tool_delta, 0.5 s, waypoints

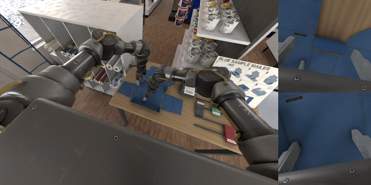R 61 668 400, -24 97 10, 37 0 93, 101. L 15 619 527, 0 100 0, 38 0 92, 110. Base. Camera 684, 0 85 53, 100 0 0

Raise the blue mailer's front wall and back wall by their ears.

R498499508500499499501 L499492535500500500500 B500500500
